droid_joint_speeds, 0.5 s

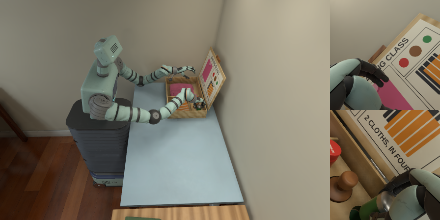R joints 79 10 -42 53 44 -71 58, 703 38 82, 14 3 -99, 96 22 14, 28, tips 12 19 104, 18 59 105, 3 60 105. L joints 38 27 -5 113 14 -57 44, 650 225 240, 81 -4 -59, -59 2 -81, 52, tips 12 -7 104, 18 -72 105, 4 -72 105. Torso joints 189. Base. Camera 410 -979 1042, 3 72 -70, 100 -2 2

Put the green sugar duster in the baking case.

[-0.03, -0.02, -0.02, -0.02, -0.04, 0.05, 0.00, 0.84, 0.000, 0.000, 0.000, 0.000, 0.000, 0.000, 0.000, 0.000, 0.000, 0.00, 0.00, 0.00, 0.00, 0.00, 0.00, 0.00, 0.35, 0.000, 0.000, 0.000, 0.000, 0.000, 0.000, 0.000, 0.000, 0.000, 0.000, 0.000, 0.000, 0.000]
